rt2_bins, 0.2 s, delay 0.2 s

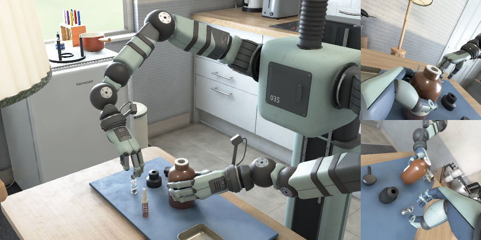R 554 -135 877, 0 1 -100, 0 100 1, 31, tips 13 18 104, 20 61 105, 5 61 105, -8 34 55. L 478 -20 873, 17 -92 -35, -98 -19 0, 60, tips 13 -5 105, 18 -77 105, 4 -78 105, -10 -77 102. Base. Camera 1004 659 1417, -56 -73 -40, -79 61 0

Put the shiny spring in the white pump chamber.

0 127 129 122 128 131 128 158 128 128 128 128 129 128 128 128 128 128 128 128 128 128 128 128 128 128 111 128 128 128 128 128 128 128 128 128 128 128 128 128 128 128
